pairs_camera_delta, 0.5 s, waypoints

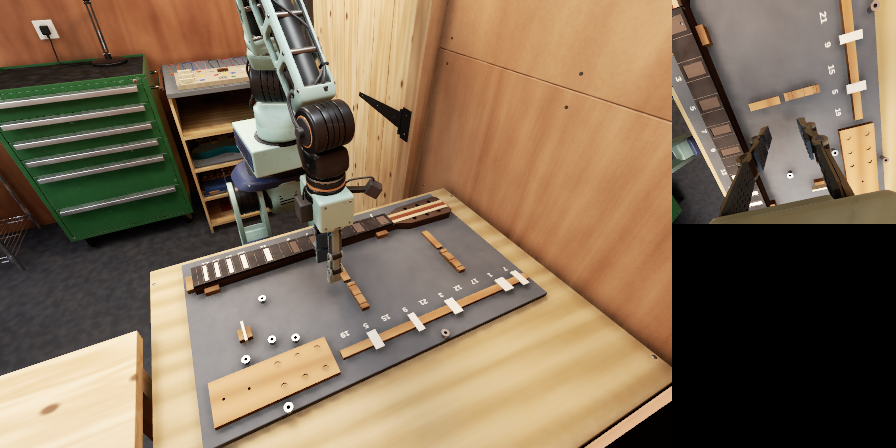R -16 76 649, 0 77 64, 41 58 -70, 48. Base. Camera 561, -1 -77 -64

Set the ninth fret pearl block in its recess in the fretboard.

position x=+151 y=+64 z=-53 rotation rx=-0.3 ry=+0.2 rz=-0.3 | base forward=+0 left=+0 turn_left=+0.0
